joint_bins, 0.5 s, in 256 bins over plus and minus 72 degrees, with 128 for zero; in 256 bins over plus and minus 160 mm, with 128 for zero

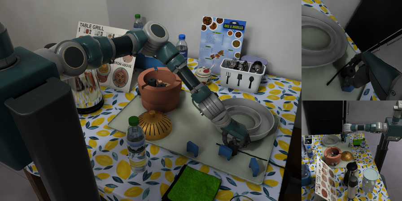R joints -29 83 -115 86 -40 -30 -71, -318 -577 54, -1 0 -100, -85 -53 0, 38, tips 15 20 124, 24 74 125, 6 74 125, -10 40 66, -22 39 60. Torso joints 809. Base. Camera -560 183 845, 53 -60 -60, -77 -63 -4

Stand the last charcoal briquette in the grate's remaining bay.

128 128 128 128 128 128 128 49 129 135 127 127 124 127 128 123 127 128 128 127 129 128 126 128 128 128 128
